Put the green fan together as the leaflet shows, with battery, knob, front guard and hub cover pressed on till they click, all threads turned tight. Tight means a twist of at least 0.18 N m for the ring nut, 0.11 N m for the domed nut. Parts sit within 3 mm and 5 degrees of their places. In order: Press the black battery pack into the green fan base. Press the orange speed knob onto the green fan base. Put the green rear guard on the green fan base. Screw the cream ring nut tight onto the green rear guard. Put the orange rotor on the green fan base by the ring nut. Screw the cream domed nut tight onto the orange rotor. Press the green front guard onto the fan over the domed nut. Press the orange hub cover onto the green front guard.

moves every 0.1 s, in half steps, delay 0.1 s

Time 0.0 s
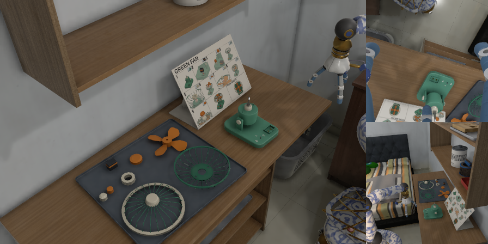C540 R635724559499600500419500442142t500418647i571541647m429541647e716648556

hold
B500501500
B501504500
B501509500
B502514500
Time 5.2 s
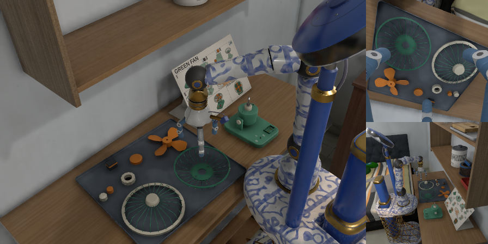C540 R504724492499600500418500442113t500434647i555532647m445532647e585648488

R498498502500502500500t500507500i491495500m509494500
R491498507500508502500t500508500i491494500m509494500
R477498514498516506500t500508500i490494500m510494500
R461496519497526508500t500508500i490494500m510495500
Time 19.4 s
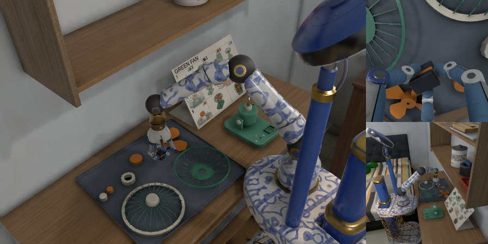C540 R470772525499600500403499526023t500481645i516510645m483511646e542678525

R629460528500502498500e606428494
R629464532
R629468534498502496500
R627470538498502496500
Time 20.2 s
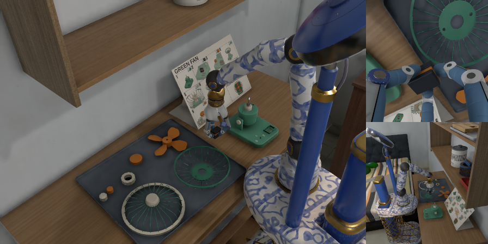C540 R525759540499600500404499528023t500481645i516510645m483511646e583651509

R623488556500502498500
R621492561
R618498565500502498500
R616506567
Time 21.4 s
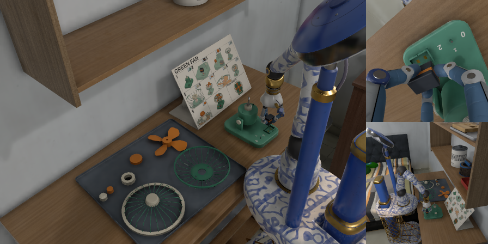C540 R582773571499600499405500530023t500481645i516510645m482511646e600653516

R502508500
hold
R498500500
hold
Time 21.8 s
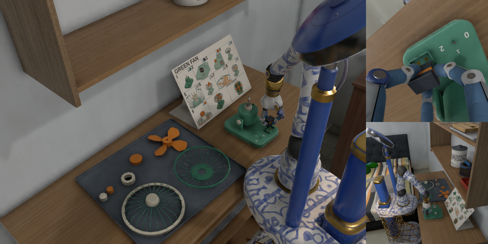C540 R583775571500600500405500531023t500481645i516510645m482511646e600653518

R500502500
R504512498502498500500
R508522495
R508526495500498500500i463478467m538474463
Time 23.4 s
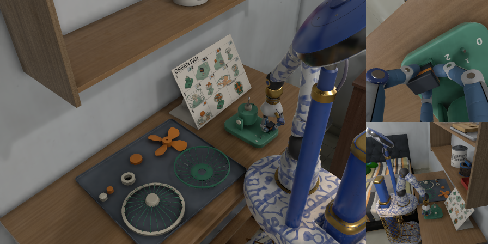C540 R584783571501600502404500530023t500480644i515509644m482510645e600656523

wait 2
R500502500
R500498500
hold
R500496500
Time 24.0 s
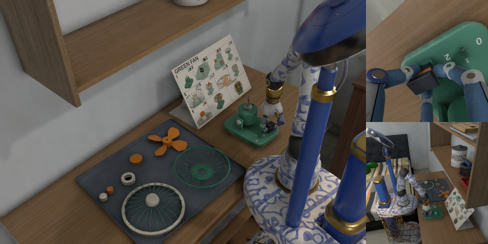C540 R584783571501600502404500529023t500480644i515509644m482510645e600656523

hold
R500494500
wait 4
Rt500521489i475486483m527484482
Rt500504499i495497498m505497498
R500496500t500499500i501500500m499500500
R500494500t500499500i501501500m499501500
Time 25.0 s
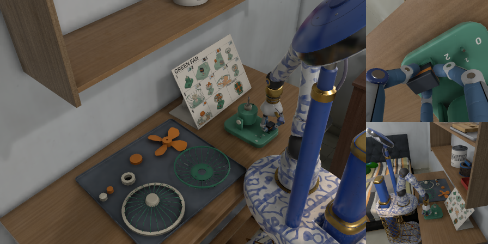C540 R584783571500600502404500529025t500479645i516510645m481511646e600656523

R500482500t500499499i501501499m499501499
R500464500t500499499i501501499m499501499
R496438496t500494500i507504500m495503500
R483416489t500491501i508504501m494503501
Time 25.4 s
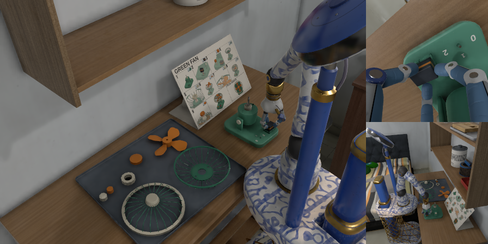C540 R584777571500600502404500529030t500477645i518511645m479512645e600654519

R457410469498502502500t500494502
R430416449496506504500i504502501
R409434437496508506500i502501501
R396452430496510506500
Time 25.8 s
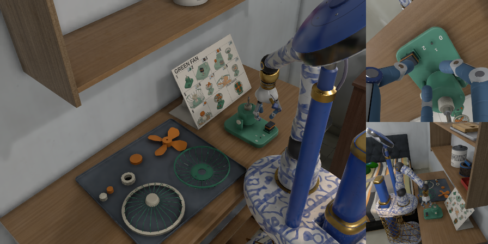C540 R572758563499600502405499532044t500470646i526515646m474515646e593649501

R390466427497512508500
R386476427495512508500t500499500
R384486427495512508500
R382494429495512508500
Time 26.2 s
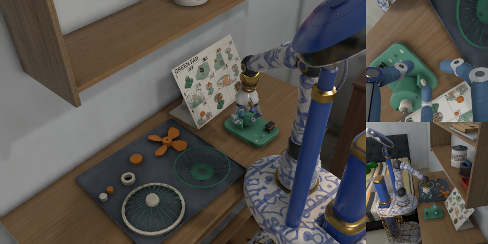C540 R548751548494600500409495540045t500470647i526515646m473515646e588648488

R380498431495512508500
R378502433495512508500
R377506438495512510500
R377510438495512510500e479512592
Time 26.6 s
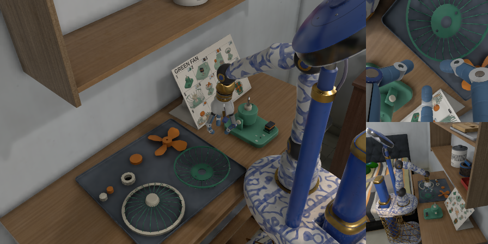C540 R522751534489599499413491548045t500469647i526515646m473515646e587648492

R375512440495512510500
R373514442495512510500
R371518442495512508500
R371520444495514508500
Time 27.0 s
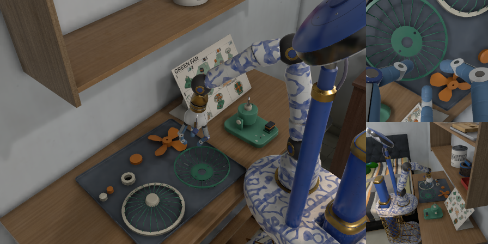C540 R495753521483598496418488557045t500469647i526515646m473515646e579652511

R371522448497514510500
R370524450497512510500
R370528450495510508500
R370532454495510508500
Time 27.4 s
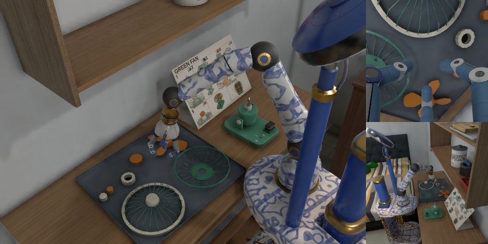C540 R467758511478597495425486564045t500469647i526515646m473515646e558662518

R370534456497512508500e401574490
R370536458497512510500
R370542460495510510500
R373546462497508508500
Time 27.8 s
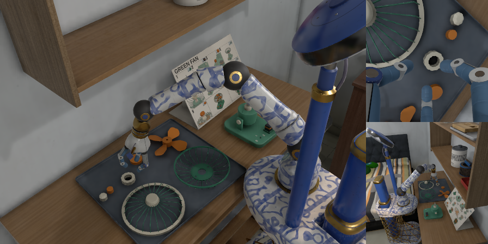C540 R439765502473596493431486571045t500469647i526515646m473515646e536678516

R385550467496508506500
R401552472498506506500
R434550481
R463546489
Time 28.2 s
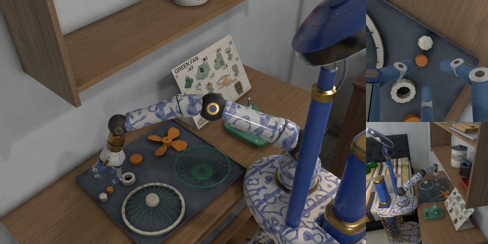C540 R417775496470595492435486575045t500469647i526515646m473515646e517702506

R484534497
R494522498
R500510500
R500504500
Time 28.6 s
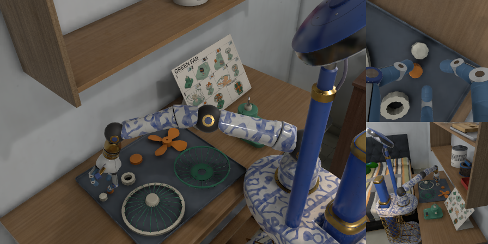C540 R413781496469595492435485575045t500469647i526515646m473515646e514712502

hold
hold
R502510500
R504520502500500498500
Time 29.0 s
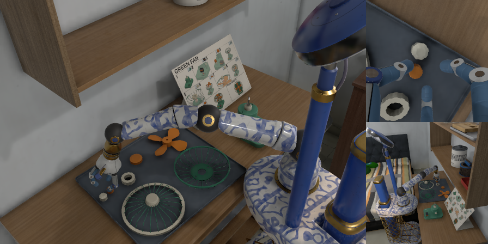C540 R413781496469595493435484575045t500469647i526515646m473515646e514712502

R504528504
R504528502500500498500
R502522502
R500514500
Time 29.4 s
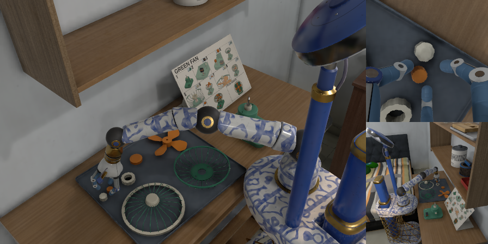C540 R414787496470595493435486575045t500469647i526515646m473515646e513714503

R500508500
hold
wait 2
Rt500503501m503499501
hold
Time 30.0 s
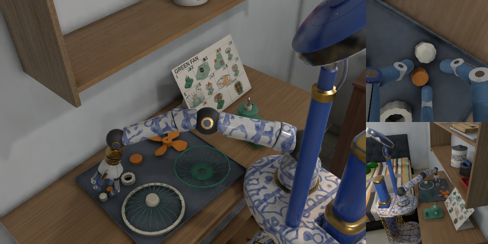C540 R414789496470595493435486575045t500469647i526515646m473515646e513715503

Rt500503501
Rt500505501m503498501
Rt500505500
Rt500506499m503498500
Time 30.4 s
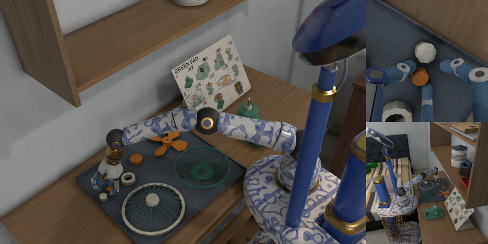C540 R414789496470595493435486575040t500474648i526515646m477514648e513715503

Rt500507499m504497500
Rt500506499m504497499
Rt500506499m504497499
Rt500507498m505497498
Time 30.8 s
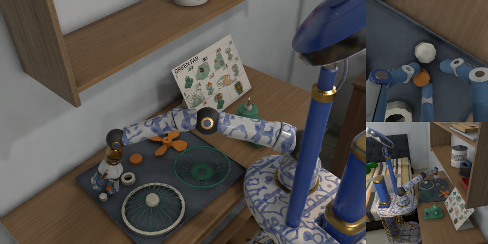C540 R414789496470595493435486575034t500480647i526515646m479513648e513715503

Rt500508498
Rt500508497
R500496500
R500486500
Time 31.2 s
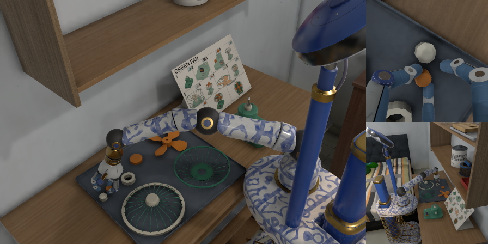C540 R414789496470595493435486575032t500483647i526515646m479515648e513715503

R504470504t500505498
R523454514
R546442528
R576448546e559396565
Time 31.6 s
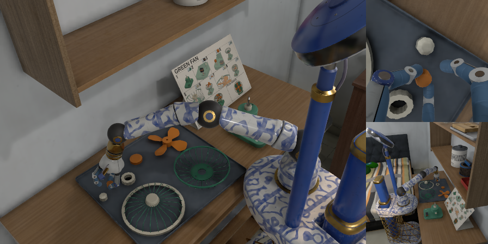C540 R417781498470595493435485574032t500484646i526515646m479515648e515709505

R597462560500502498500e576396572
R608482566e580410566
R607504564
R591530553
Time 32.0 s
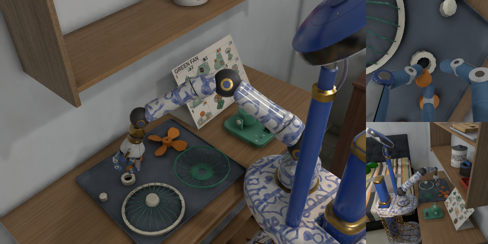C540 R438775510469595493436485575032t500484646i526515646m479515648e530687519

R567548539
R536552521
R515544509
R502530502
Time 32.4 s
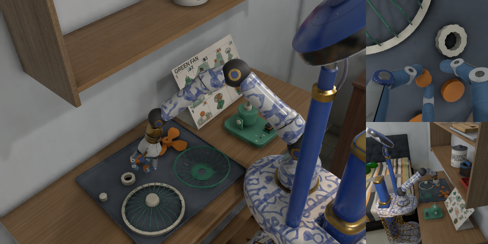C540 R450784517470595493435485575032t500484646i526515646m479515648e538682525

R500518500
hold
hold
hold
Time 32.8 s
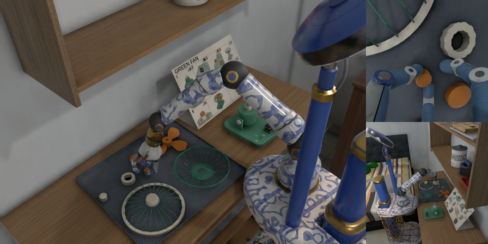C540 R450788517470595493435485575032t500484646i526515646m479515648e536684526

hold
R500500500t500499500m503496498
Rm501498500
Rm499500500
Ri501501500m498501500
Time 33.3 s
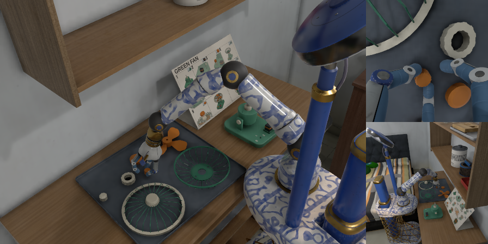C540 R450788517470595493435485575033t500482647i526515646m479515648e536684526

Rt500499500i502501500m498501500
Rt500498500i503502500m498501500
Rt500493500i506503500m496502500
Rt500488500i506503500m495501499
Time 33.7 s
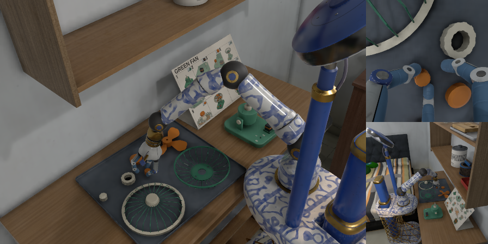C540 R450788517470595493435485575038t500481647i528517647m477517648e536684526

Ri504502500m496500499
Ri501500500m498499499
R500498500t500497500m499499499
R500488500i498499500
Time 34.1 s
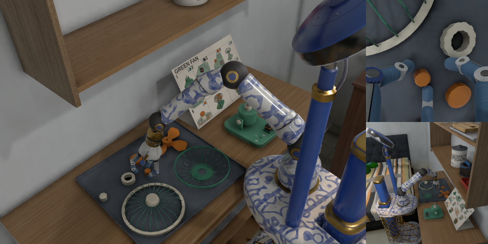C540 R450788517470595493435485575051t500470647i533519647m473517647e536684526

R500474500t500499500i497498500
R502460500502498496500i496498500
R502454502503496492500i496498500
R502462502505494482500
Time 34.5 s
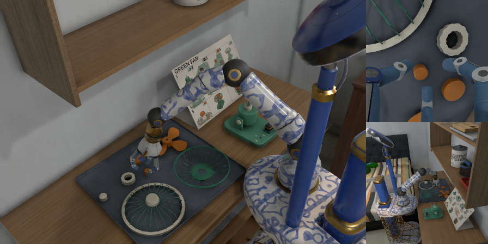C540 R450782517472596494434486574049t500468647i530517647m473516647e538681525

R504478500508492473500
R502494500510492469500
R504502500508492469500
R504516502506494477500
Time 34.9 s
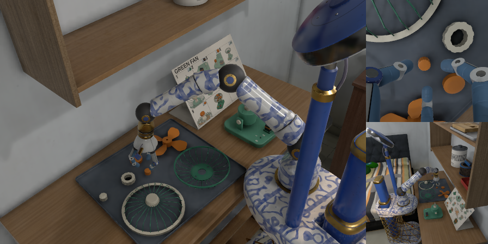C540 R452778517492600498428496570047t500468647i528516647m473516647e533684522

R502524502503496490500
R502522500502498496500
R500516500
R500510500
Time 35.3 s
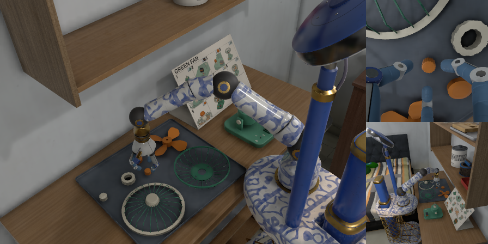C540 R452782518500600499426500568047t500468647i528516647m473516647e528690520

hold
hold
hold
R500506502t500505500i496498500m504497500
R498516504t500504499i496498499m505497499
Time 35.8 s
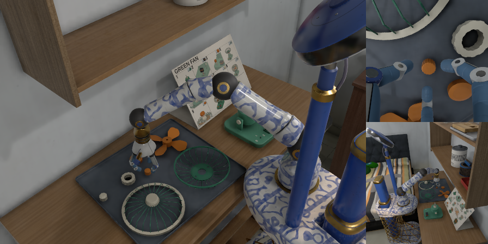C540 R452783518500600499427500568047t500468647i528516647m473516647e528690520

R498522504t500502500i498499500m502499500
R498522504t500502499i498499499m502499499
R498518502t500505498i494497498m506497498
R498512500t500501500i499500500m501499500e499510508
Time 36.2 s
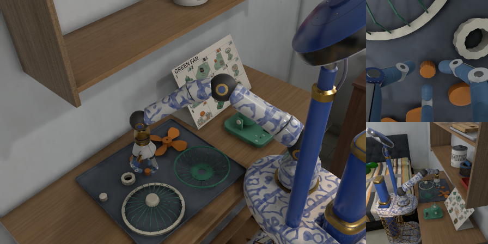C540 R452787519500600499427500568040t500472646i525514646m476514646e527693520

Rt500503499i496498499m505497499
Rt500498501i502501501m498501501
Rm498501501
Rt500498501i502501501
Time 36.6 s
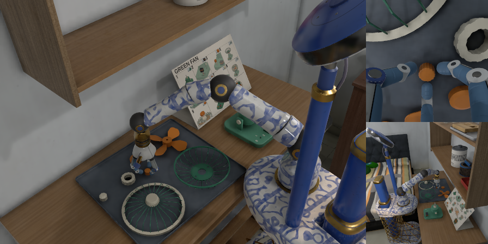C540 R452789518500600499427500568034t500475646i522513645m479512646e526694521

Rt500501501i500499501m501499501
R502504500t500504500i497498500m504498500
R500506500t500505500i497498500m504497500
Rt500505500i496498500m504497500
Rt500504500i496498500
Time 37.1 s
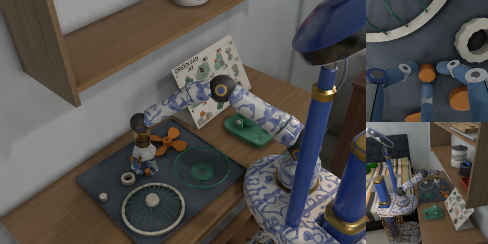C540 R452790519500600499427500568031t500477646i521512646m480511647e526694521

Rt500501500i499500500
Rt500509496i488493495m513493494
Rt500501500i499499500m501500500
Rt500507497i491495496m509495495
